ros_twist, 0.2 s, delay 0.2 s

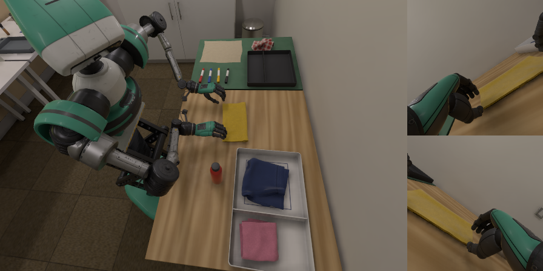R 441 79 45, 61 9 -79, 78 9 61, 29, tips 15 25 125, 21 69 126, 4 69 125, -13 69 122, -27 71 109. L 415 303 47, 63 -5 -78, -78 -2 -63, 26, tips 15 -26 124, 21 -68 125, 4 -68 125, -13 -68 121, -27 -70 109. Base. Camera 530 -493 876, -17 55 -82, 98 15 -10

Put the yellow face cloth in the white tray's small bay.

right_twist: {linear: {x: 0.040, y: 0.013, z: 0.064}, angular: {x: -0.06, y: 0.37, z: 0.02}}
right_gripper: {position: 0.036}
right_thumb: {thumb_x: 0.000, thumb_y: -0.007, thumb_z: 0.000}
right_index: {index_x: 0.000, index_y: 0.014, index_z: 0.000}
right_middle: {middle_x: 0.000, middle_y: 0.000, middle_z: 0.000}
right_ring: {ring_x: 0.000, ring_y: 0.006, ring_z: 0.000}
right_little: {little_x: 0.000, little_y: 0.008, little_z: 0.000}
left_twist: {linear: {x: 0.043, y: 0.011, z: 0.058}, angular: {x: 0.01, y: 0.30, z: -0.04}}
left_gripper: {position: 0.029}
left_thumb: {thumb_x: 0.000, thumb_y: 0.000, thumb_z: 0.000}
left_index: {index_x: 0.000, index_y: 0.000, index_z: 0.000}
left_middle: {middle_x: 0.000, middle_y: -0.008, middle_z: 0.000}
left_ring: {ring_x: 0.000, ring_y: 0.000, ring_z: 0.000}
left_little: {little_x: 0.000, little_y: 0.000, little_z: 0.000}
cmd_vel: {linear: {x: 0.000, y: 0.000}, angular: {z: 0.00}}
